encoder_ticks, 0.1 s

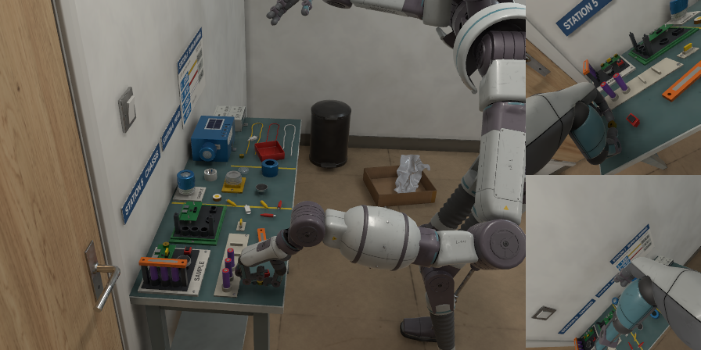R joints 105 36 -60 133 -126 100 -25, 604 26 1373, 46 73 -51, 70 -65 -30, 119, tips 21 -14 152, 30 130 154, 6 130 155. L joints 18 43 8 97 43 -64 -1, 635 554 815, 1 0 -100, -100 -1 -1, 4, tips 24 -40 133, 27 -74 135, 9 -55 80. Torso joints 517. Base. Camera 504 1614 1807, 10 -85 -52, -99 -11 -1
3242,2459,1371,3562,617,3190,1765,119,21,-14,152,30,130,154,6,130,155,2251,2532,2142,3151,2542,1324,2037,4,24,-40,133,27,-74,135,9,-55,80,517,0,0,2048

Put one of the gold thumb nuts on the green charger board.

3241,2460,1370,3562,617,3189,1764,119,21,-14,152,30,130,154,6,130,155,2263,2541,2140,3190,2536,1284,2069,1,25,-42,132,27,-72,134,9,-55,84,517,0,0,2048
